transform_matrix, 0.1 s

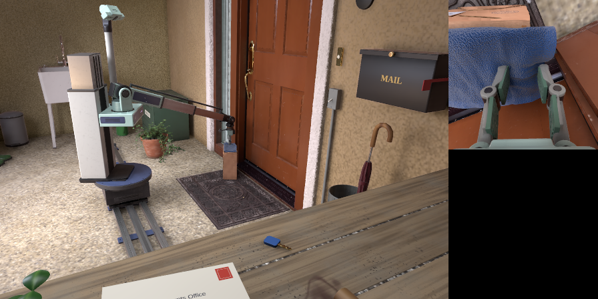R 854 553 292, 0 0 -100, 2 100 0, 36. Base. Camera 715 -2349 1291, 3 94 -34, 100 -3 0
matrix: -1.000 0.019 -0.001 0.854 0.019 1.000 0.004 0.553 0.001 0.004 -1.000 0.292; gripper: 0.036
base: 0.000 0.000 0.000

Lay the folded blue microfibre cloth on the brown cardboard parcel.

matrix: -1.000 0.017 -0.002 0.854 0.017 1.000 0.003 0.551 0.002 0.003 -1.000 0.291
